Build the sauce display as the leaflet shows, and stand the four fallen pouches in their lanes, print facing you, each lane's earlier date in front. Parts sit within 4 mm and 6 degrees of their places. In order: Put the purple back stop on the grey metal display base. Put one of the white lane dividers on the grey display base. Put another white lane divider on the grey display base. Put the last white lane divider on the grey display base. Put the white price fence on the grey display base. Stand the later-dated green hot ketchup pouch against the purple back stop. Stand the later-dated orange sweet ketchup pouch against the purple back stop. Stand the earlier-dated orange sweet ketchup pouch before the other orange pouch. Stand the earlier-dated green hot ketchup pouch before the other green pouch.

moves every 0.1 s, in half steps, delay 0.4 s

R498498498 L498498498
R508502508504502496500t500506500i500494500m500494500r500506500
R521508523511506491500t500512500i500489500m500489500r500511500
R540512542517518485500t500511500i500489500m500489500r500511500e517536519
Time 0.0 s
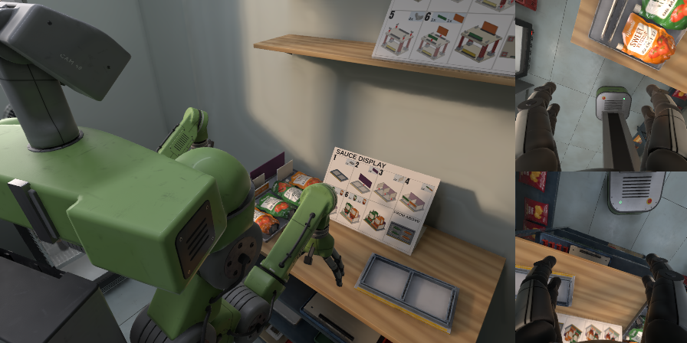C533 R529679404500600500407500537126t518426647i518574647m482574647r482426647e481644350 L440666502500600500593500463126t518574647i518426647m482426647r482574647e408619433

R555516557519532483500t500509499i500490499m500490499r500510499
R566520572519544485500t500506500i500489500m500489500r500511500
R574520580519552485500t500505500i500489500m500489500r500511500
R578522584519554485500t500505500i500488500m500488500r500512500
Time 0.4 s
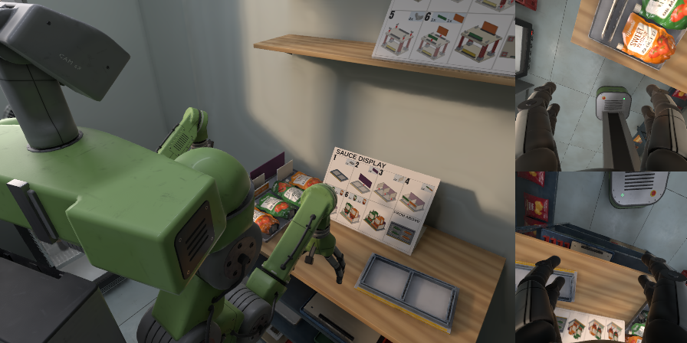C533 R532680408504600505408502540114t518435647i518565647m482565647r482435647e482647351 L440666502500600500593500463126t518574647i518426647m482426647r482574647e408619433

R576522584519552481500t500507500i500489500m500489500r500511500
R570520578521550479500t500508500i500489500m500489500r500511500e526504541
R564518571521546479500t500508500i500488500m500488500r500512500
R553514559517534483500t500509500i500488500m500488500r500512500
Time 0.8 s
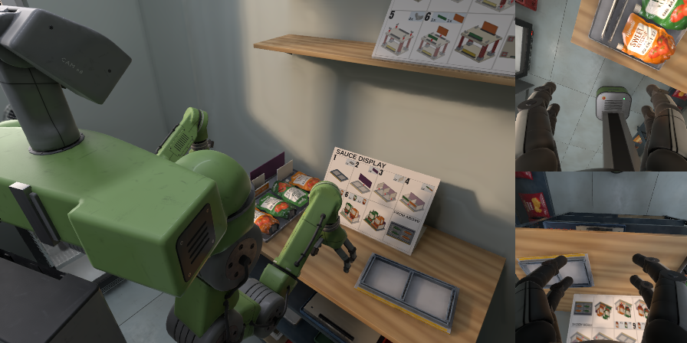C533 R547685423518598513427504568093t518443647i518552647m482552647r482448647e490655360 L440666502500600500593500463126t518574647i518426647m482426647r482574647e408619433

R542510544511520489500t500509500i500488500m500488500r500512500
R525506529506510494500t500509500i500488500m500488500r500512500
R509502513t500511500i500495500m500495500r500505500
Rt500512500i500494500m500494500r500506500
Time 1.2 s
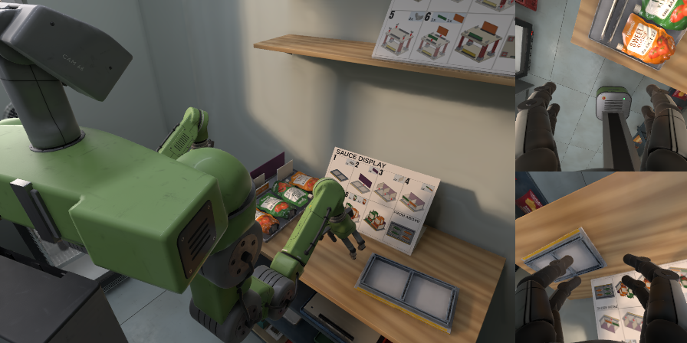C533 R562689440535593516454502589069t518453647i518538647m482538647r482462647e496656370 L440666502500600500593500463126t518574647i518426647m482426647r482574647e408619433

Rt500512500
Rt500503499i500493498m500493498r500507498
Rt500510497i500482494m500482494r500518494
Rt500502500i500498500m500498500r500502500
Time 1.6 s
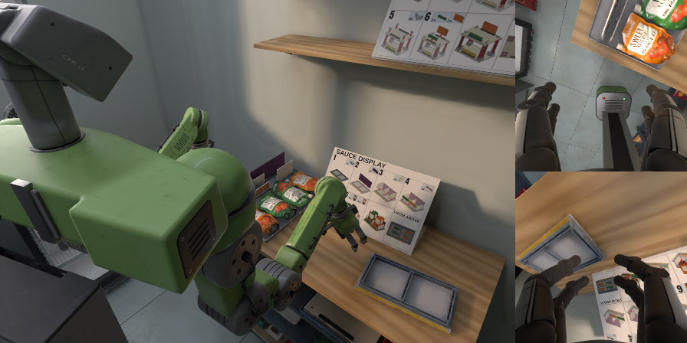C533 R567691445539591516461500592046t518466647i518527647m482527647r482473647e499656375 L440666502500600500593500463126t518574647i518426647m482426647r482574647e408619433

R498498498t500508498i500493498m500493498r500507498
Rt500499502i500509503m500509503r500491503
Rt500499501
hold
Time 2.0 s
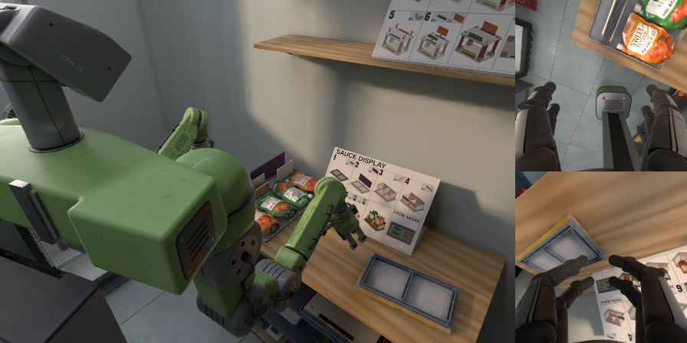C533 R567691445539591516460500592023t518477645i518515644m482515644r482485644e499656375 L440666502500600500593500463126t518574647i518426647m482426647r482574647e408619433

hold
hold
B504502502
B510505506
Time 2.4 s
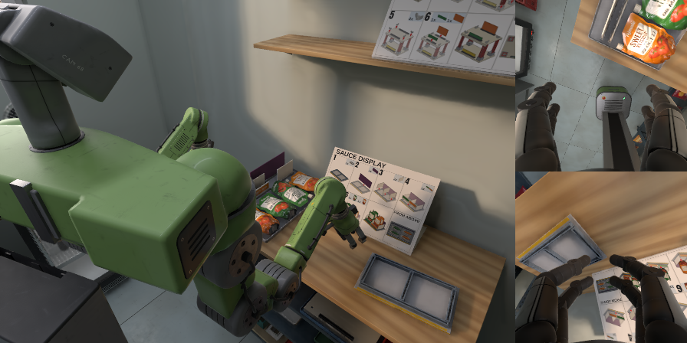C533 R567691445539591516460500592028t518477646i518521646m482521646r482479646e499656375 L440666502500600500593500463126t518574647i518426647m482426647r482574647e408619433

B517508511
B523511515
B529514519
B535517522
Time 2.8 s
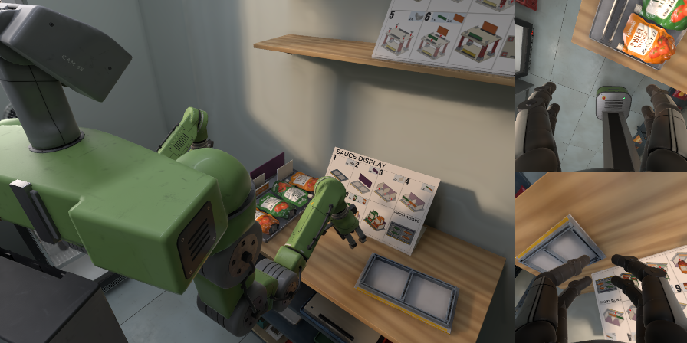C533 R567690446539591517460500592030t518477647i518523647m482523647r482477647e499656376 L439666502500600500593500463126t518574647i518426647m482426647r482574647e408619433

B540520526
B543522528
B547523530
B550525532
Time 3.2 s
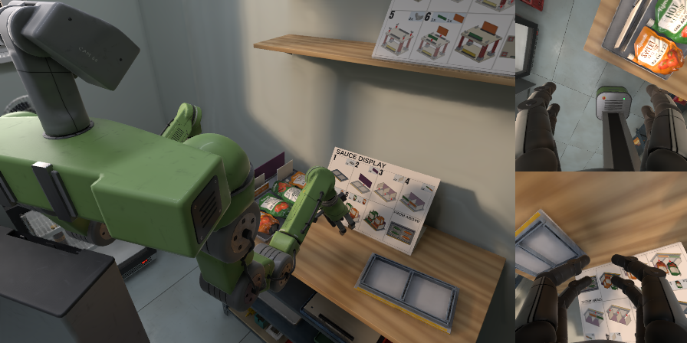C533 R561691465538591518456500590030t518477647i518523647m482523647r482477647e497656389 L431666515500600500595500468126t518574647i518426647m482426647r482574647e404619443

B552526534
B553527535
B553527535
B553527534
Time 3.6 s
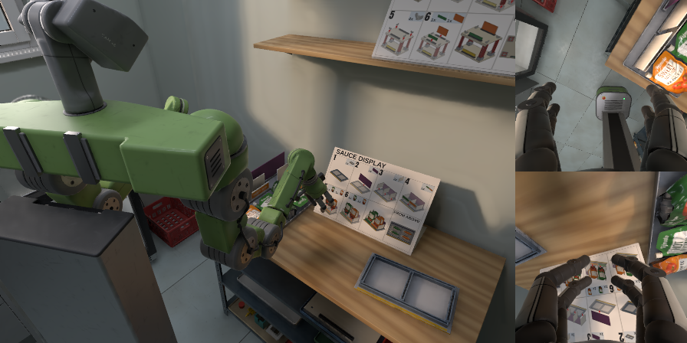C533 R548690497536591522448500586030t518477647i518523647m482523647r482477647e491656414 L414666536500600500597500476126t518574647i518426647m482426647r482574647e394619461

B551526533
B548524532
B545523530
B542521527
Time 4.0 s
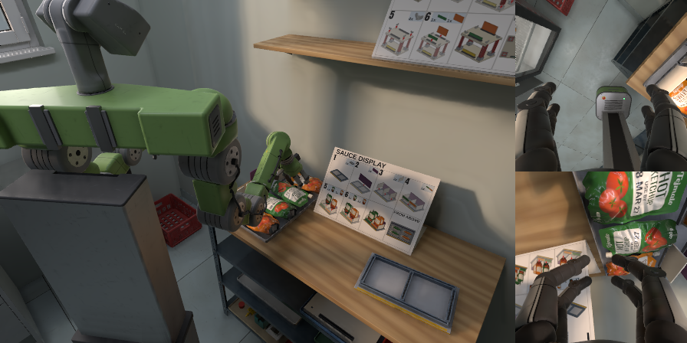C533 R529691534534591525440500580030t518477647i518523647m482523647r482477647e481656446 L392666559500600500599500486126t518574647i518426647m482426647r482574647e380619482

B538518524
B532515521
B527513517
B521510513
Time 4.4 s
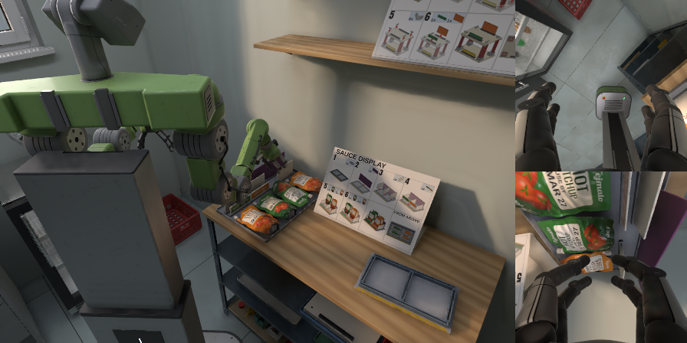C533 R509691565532591528433500574030t518477647i518523647m482523647r482477647e468656473 L370666578500600500600500495126t518574647i518426647m482426647r482574647e364619500

B514507509
B507504505
hold
hold
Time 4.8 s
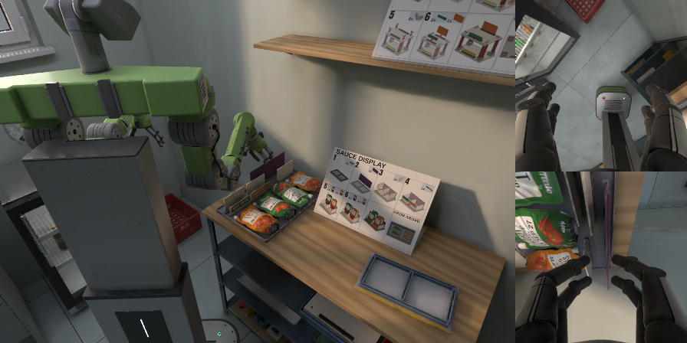C533 R494691584530591530429501570030t518477647i518523647m482523647r482477647e459656491 L355667589500600500600500501126t518574647i518426647m482426647r482574647e353619511

hold
hold
hold
hold
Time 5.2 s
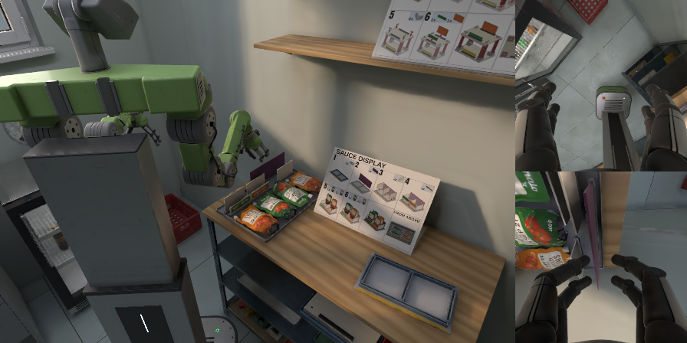C533 R491690588530591530428500569030t518477647i518523647m482523647r482477647e456656496 L352666591500600500600500502126t518574647i518426647m482426647r482574647e350619514

R498498498
hold
hold
hold
